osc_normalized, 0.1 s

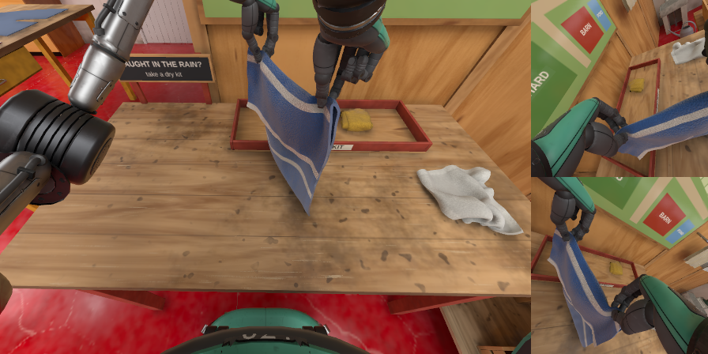R 427 -96 1137, 4 0 -100, 85 -53 3, 0, tips 16 39 123, 23 53 125, 5 51 124, -10 43 56, -22 42 51. L 598 10 1135, 2 -2 -100, -61 79 -3, 0, tips 16 -39 123, 26 -54 125, 6 -54 125, -10 -43 56, -22 -41 51. Base. Head 0 46. Camera 122 0 1316, 62 0 -78, 0 -100 0

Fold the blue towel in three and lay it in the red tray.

[0.075, -0.040, 0.066, -0.018, -0.032, 0.099, 1.00, 0.000, 0.000, 0.000, 0.000, 0.000, 0.000, 0.000, 0.000, 0.000, 0.000, 0.000, 0.000, 0.000, 0.000, 0.000, 0.014, 0.029, 0.068, -0.023, -0.029, 0.105, 1.00, 0.000, 0.000, 0.000, 0.000, 0.000, 0.000, 0.000, 0.000, 0.000, 0.000, 0.000, 0.000, 0.000, 0.000, 0.000, 0.000, 0.000, 0.000, 0.000, 0.000]
